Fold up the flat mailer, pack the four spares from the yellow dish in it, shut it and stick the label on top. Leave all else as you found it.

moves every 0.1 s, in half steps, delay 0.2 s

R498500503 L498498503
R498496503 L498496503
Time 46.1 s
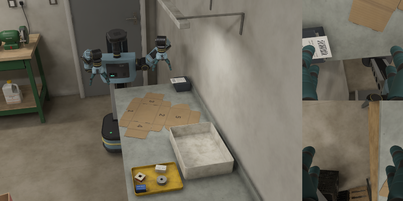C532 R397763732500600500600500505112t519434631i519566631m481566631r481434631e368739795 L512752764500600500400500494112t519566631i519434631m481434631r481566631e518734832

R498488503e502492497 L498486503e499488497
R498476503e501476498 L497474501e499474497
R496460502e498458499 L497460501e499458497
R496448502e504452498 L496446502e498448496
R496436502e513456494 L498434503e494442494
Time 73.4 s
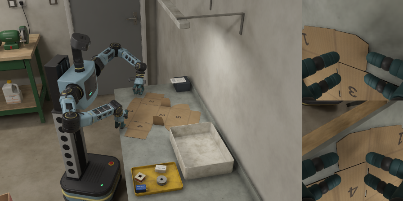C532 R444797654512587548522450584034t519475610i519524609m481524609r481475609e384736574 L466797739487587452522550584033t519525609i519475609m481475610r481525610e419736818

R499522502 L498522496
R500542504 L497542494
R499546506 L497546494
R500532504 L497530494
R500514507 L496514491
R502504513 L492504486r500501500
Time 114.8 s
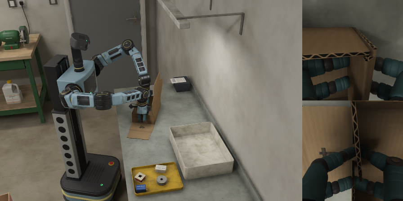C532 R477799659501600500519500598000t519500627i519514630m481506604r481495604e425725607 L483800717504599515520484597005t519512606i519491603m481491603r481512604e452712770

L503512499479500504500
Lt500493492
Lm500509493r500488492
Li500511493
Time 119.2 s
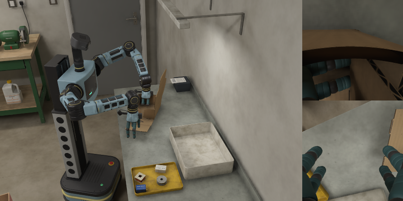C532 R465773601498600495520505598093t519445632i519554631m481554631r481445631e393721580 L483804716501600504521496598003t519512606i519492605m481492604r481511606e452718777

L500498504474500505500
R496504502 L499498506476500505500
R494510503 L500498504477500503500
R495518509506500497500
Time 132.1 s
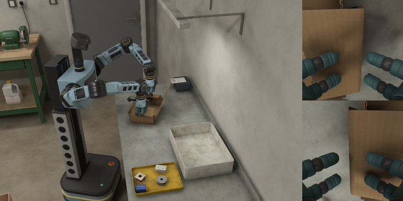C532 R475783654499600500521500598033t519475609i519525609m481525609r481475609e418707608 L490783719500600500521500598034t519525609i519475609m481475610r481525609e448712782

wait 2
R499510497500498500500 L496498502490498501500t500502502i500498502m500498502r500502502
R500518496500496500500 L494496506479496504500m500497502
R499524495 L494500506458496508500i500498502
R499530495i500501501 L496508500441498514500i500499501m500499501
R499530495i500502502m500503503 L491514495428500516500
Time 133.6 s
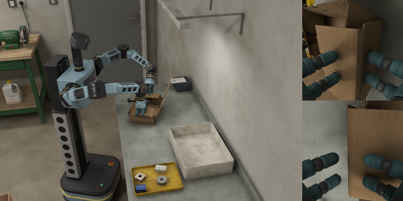C532 R476785654501600503520497598030t519475609i519521605m481521605r481475609e418708607 L484786716485564425513577563037t519527611i519473611m481474611r481527611e437735807

Ri500510510m500512511 L491512488503500499500
Ri500511510m500512511 L496516486528500496500
Ri500511510m500512510 L497520485546500492500e522460478
Rm500512510 L498524483563500488500
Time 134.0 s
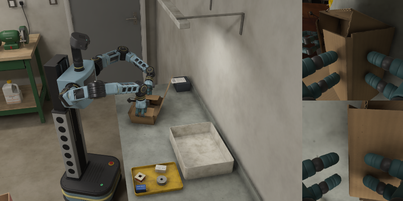C532 R476784654501600503520497598032t519475609i519523608m481523608r481475609e418708607 L481787714484552416511586551037t519527611i519473611m481474611r481527611e435739808

Ri500511509 L499530486576500485500i500501499
L502536489585500483500
L502548492591500484500m500499501
L501562494592500482500
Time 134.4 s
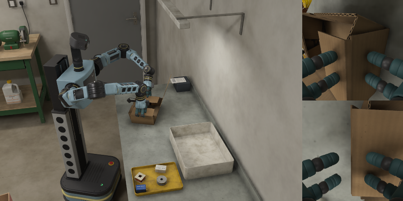C532 R476784654501600503520496598034t519475609i519525610m481526610r481475609e418708607 L481788712487574434515568572037t519527611i519473611m481474610r481527611e439731804

R509506496500500500500i500507506 L510506499491500504500t500499499r500499499
R509506501499500502500m500507506 Li500496504
Ri500505505m500506505 Li500496505m500496505
Ri500502502m500503502
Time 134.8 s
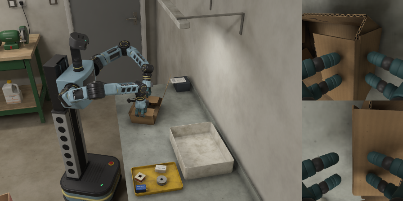C532 R475784654501600504520496598036t519475609i519528612m481528612r481475609e418708606 L480788712490586450517551584033t519526611i519477607m481476607r481527611e442726799

Ri500500501m500501500 Lm500497503
Ri500499499m500499499 Lm500498502
Ri500498498m500498499 Lm500499501
Ri500498498m500498498
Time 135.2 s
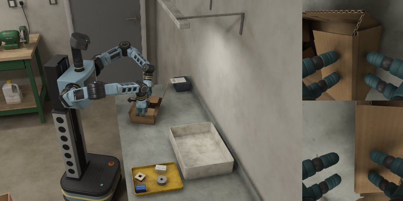C532 R477784654501600505520495598039t519475609i519530614m481531614r481475609e418708606 L482788712489584447517554582036t519526610i519473611m481473611r481526610e442727800

Ri500498498m500498498
Ri500498499m500498499 Lm500501500
R499506497i500499499m500499499
Ri500499499
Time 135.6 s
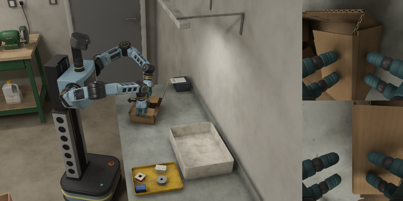C532 R477784654501600504520496598036t519475609i519527611m481527611r481475609e418708606 L482788712489584447517554582036t519526610i519473611m481473612r481526610e442726800

Li500500501m500501499
Rm500500501 Li500501500
Rm500500501
Lm500501499
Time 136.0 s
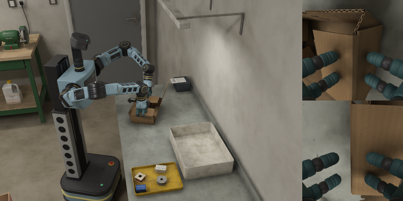C532 R477784654501600504520496598034t519475609i519525609m481525610r481475609e418708607 L482788712489584447517554582036t519526610i519473611m481473611r481526610e442726800

hold
R498500499t500497503i500503503m500504503r500497503 L500506500
R498490499495500501500t500485514i500518515m500519515r500485514
R497476501489494503500i500521517m500521517 Lm500501499
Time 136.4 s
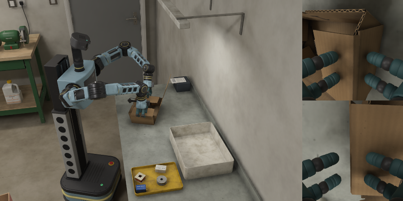C532 R477784654501600504520496598034t519475609i519525609m481525610r481475610e418708607 L482788712489584447517554582036t519526610i519474610m481474611r481526610e442726800

R492462505489476503500t500490509i500521514m500521514 L500506500503498499500
R483458509491452499500i500514508m500515508
R470464515492430493500i500505502
R458478517494414487500i500495498m500503501
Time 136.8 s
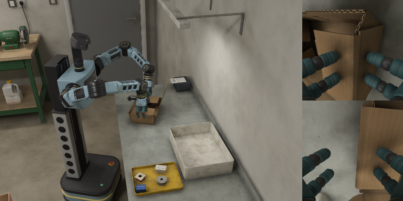C532 R476779654500600499509501600071t519460623i519547627m481547627r481460623e418706608 L482788712489584447517554583036t519526610i519474610m481474610r481526610e442726800

R451492520494408483500i500492497m500494498
R451498520495404481500i500493497m500491496
R451502520495404481500m500492496e471496467
R451504520493404480500m500495497
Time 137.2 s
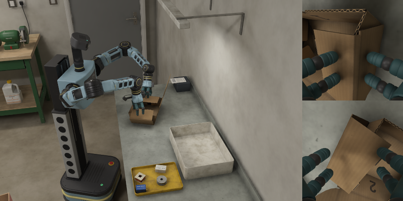C532 R470776657508600498466505594066t519460624i519542625m481547627r481460623e414704605 L482788712489584447517554583036t519526610i519474610m481474610r481526610e442726800

R454510519488408477500 Li500501500
R457514519483410474500
R459520518479412469500
R462524517477416468500
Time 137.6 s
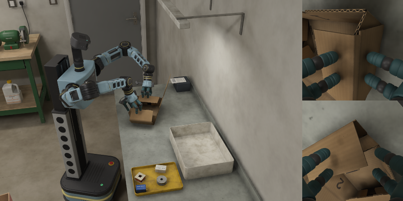C532 R462777660522598501423517561064t519460624i519540624m481540624r481460623e409704599 L482788712489584447517554583035t519526610i519474610m481474610r481526610e442726800

R475532511483440474500
R488540505490468482500e504504500
R499540502496490491500 Lm500500501
R502534501
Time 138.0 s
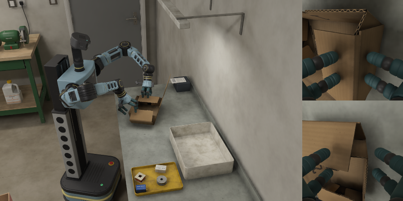C532 R458781663538593503409536520064t519460624i519540624m481540623r481460623e406704596 L482788712489584447517554583035t519526610i519474610m481474610r481526610e442726800

R501522498
R500518496
Rr500504502
hold
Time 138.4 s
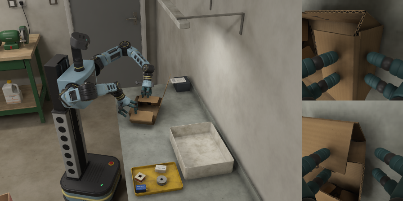C532 R457785663542591503410541517064t519460624i519540624m481540623r481457622e408704597 L481788712490584447517554583036t519526610i519474610m481474611r481526610e442726800

Rr500506503
hold
R507518492499504502500t500513488i500487487m500487487r500518489 Lt500506506i500494506m500493506r500506506
R513526494498504496500t500508496i500494499m500494499r500510499 Li500493507m500492507
R516530493495504488500t500510498i500483496m500483496r500523494 L502502504t500505504i500492506m500492506
